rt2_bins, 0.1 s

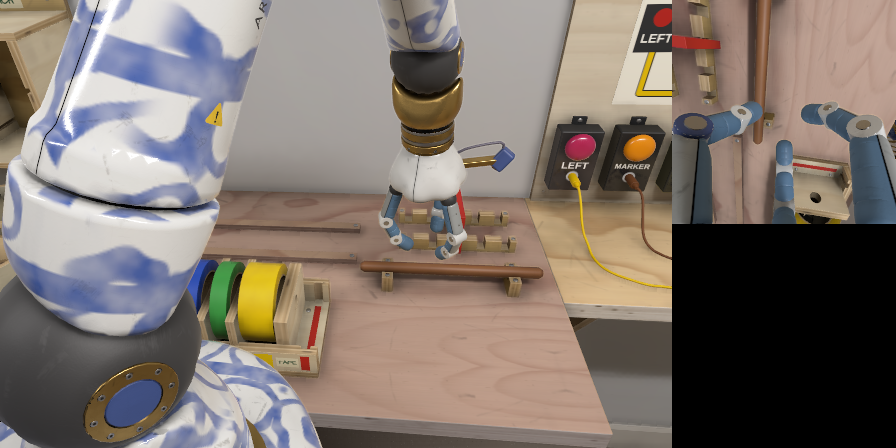R 429 -213 121, 9 -8 -99, -92 39 -11, 41, tips 0 -32 146, 23 14 146, -24 14 146. Base. Camera -113 -163 527, 81 11 -58, 11 -99 -4

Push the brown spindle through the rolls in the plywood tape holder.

0 133 118 122 130 129 142 176 128 128 128 128 128 128 128 128 128 128 128 128
